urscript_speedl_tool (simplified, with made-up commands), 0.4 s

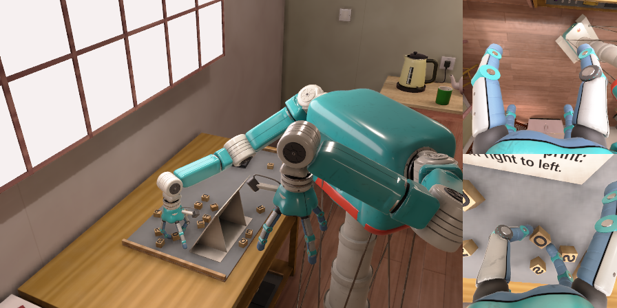R -221 1012 1206, 1 100 0, -89 1 -45, 33, tips 0 -23 123, 96 0 108, 0 23 123, -98 0 106. L 115 581 681, 0 100 0, -39 0 92, 126, tips 0 73 123, 73 0 123, 0 -73 123, -73 0 123. Base. Camera 1043, -1 49 87, 100 2 0

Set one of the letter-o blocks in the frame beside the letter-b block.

right: speedl(in_tool([0.000, 0.000, 0.000, 0.00, 0.00, 0.00]), a=5)
right: rq_move(213)
right: set_thumb([0.000, 0.013, -0.001])
right: set_index([0.000, 0.000, 0.000])
right: set_middle([0.000, -0.019, 0.000])
right: set_ring([0.000, 0.000, 0.000])
left: speedl(in_tool([0.000, 0.000, 0.000, 0.00, 0.00, 0.00]), a=5)
left: rq_move(0)
left: set_thumb([0.000, 0.000, 0.000])
left: set_index([0.000, 0.000, 0.000])
left: set_middle([0.000, 0.000, 0.000])
left: set_ring([0.000, 0.000, 0.000])
set_base([0.000, 0.000, 0.000])
